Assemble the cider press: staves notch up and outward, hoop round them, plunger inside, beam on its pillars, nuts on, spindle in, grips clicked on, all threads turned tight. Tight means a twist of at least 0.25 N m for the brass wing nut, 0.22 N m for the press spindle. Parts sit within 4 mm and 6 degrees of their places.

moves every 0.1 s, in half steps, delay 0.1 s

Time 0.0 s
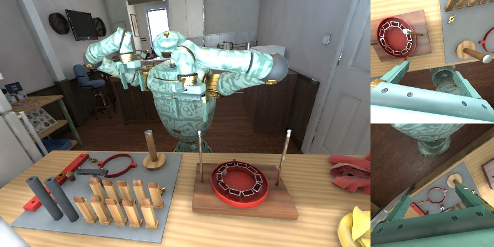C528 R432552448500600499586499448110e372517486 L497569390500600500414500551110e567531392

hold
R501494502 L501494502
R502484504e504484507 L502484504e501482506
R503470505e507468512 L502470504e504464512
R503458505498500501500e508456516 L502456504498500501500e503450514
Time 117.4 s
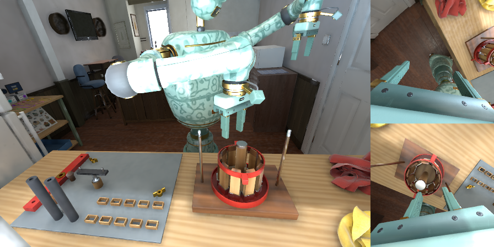C528 R522568356501600501413501451050e450521361 L620532440500600500419500441110e636488510

R373518461501532502500
R374524463501534502500
R373526466498534501500
R373526470498532501500
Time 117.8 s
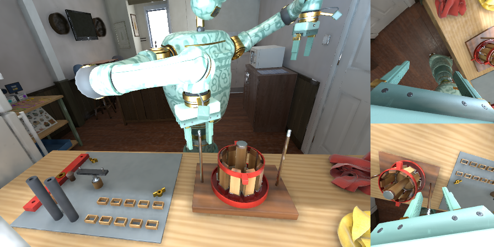C528 R496573348501600501404501473050e426523371 L620532440500600500419500441110e636488510

R372524473499532503500
R371522475501532502500
R369520479501532502500
R368516482498532501500
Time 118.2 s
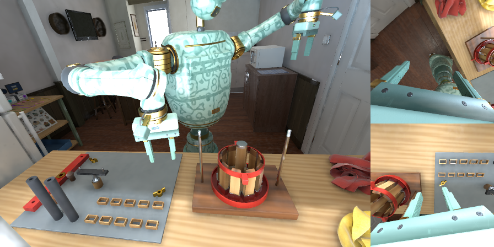C528 R468578343501600501400501497050e409522385 L620532440500600500419500441110e636488510

R368510486498534501500
R369506488499534503500
R368504491501532502500
R370502494500532500500e469496557
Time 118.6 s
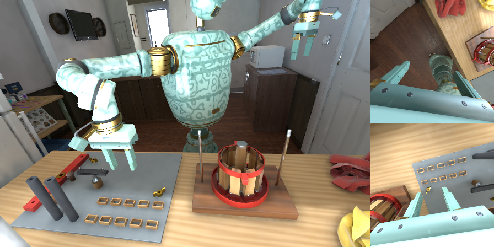C528 R443580340501600501402501518050e401519397 L620532440500600499419500441110e636488510

R368502498498532501500
R367502501499532503500
R367500505499532503500
R372500507499532503500
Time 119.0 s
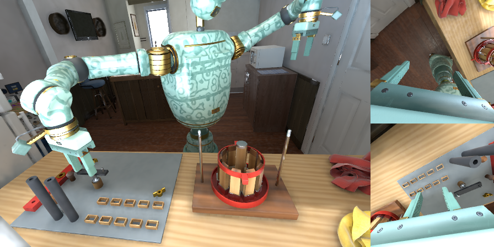C528 R411580340501600500410501544050e394517410 L620532440500600500419500441110e636488510

R387502508501528502500e493500524
R404502508500524500500e496504514
R432500504498516501500e498500508
R459500504499510503500e499498503
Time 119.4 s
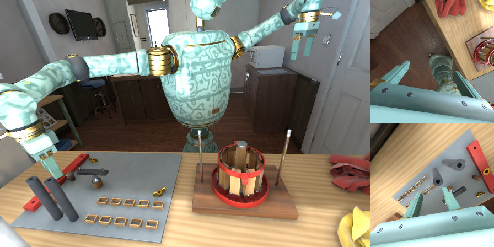C528 R390581342501600500419501559050e393517414 L620532440500600500419500441110e636488510

R483498502e499502503
R496500500
R500500500500500500500
hold
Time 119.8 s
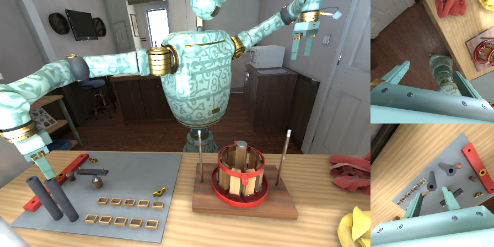C528 R388581342500600500420500561050e393517414 L620532440500600500419500441110e636488510

hold
R500498500
R499506498
R496520493
R495536491
R497548495499500498500
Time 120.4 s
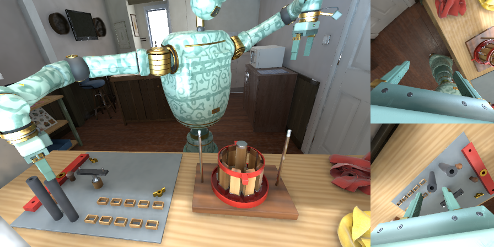C528 R387583341500600500421500561050e393518413 L620532440500600500419500441110e636488510

R499546498
R500534500
R501520502498500501460
R501508502498500501460
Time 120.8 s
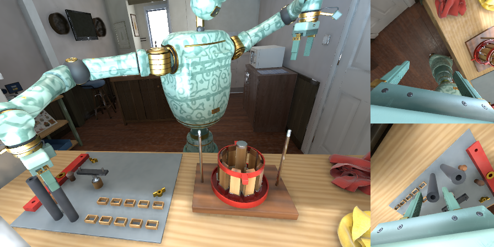C528 R387592340501600500421501561050e394520411 L620532440500600500419500441110e636488510

R498502501500500500465
R500500500
R502490499
R502472499
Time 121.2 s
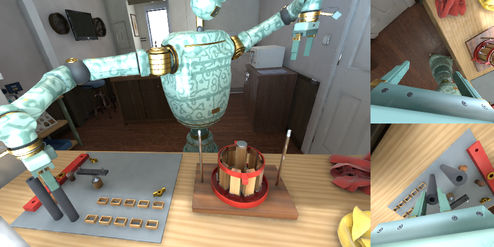C528 R387593340500600500421500561026e394520411 L620532440500600500419500441110e636488510

R503444501
R509414500e498480513
R533412498498498501500e498484508
R572432496500494500500
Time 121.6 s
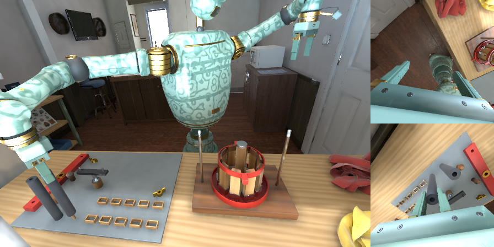C528 R388580340500600499421501561026e393517413 L620532440500600500419500441110e636488510

R603452493500492500500
R619460493500492500500
R626462494500490500500
R627462496501490497500e515508460
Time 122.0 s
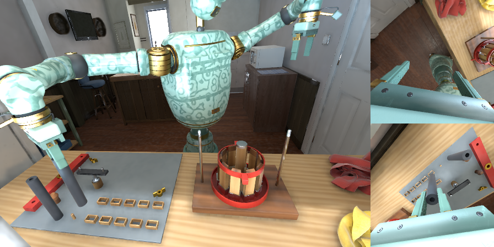C528 R410570339499600499417500556026e395515409 L620532440500600500419500441110e636488510

R626462499501490497500
R627460500499490498500
R626460503500490500500
R624462504500490500500
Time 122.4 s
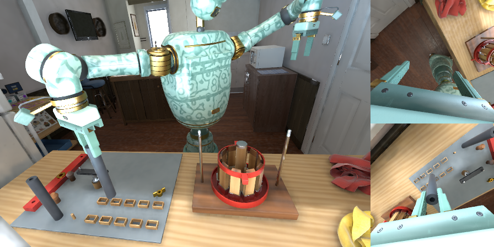C528 R437562338500600499413500550026e400517398 L620532440500600500419500441110e636488510

R624462504500490500500
R625462506499490498500
R626462510501490497500
R624462511499490498500e577508423
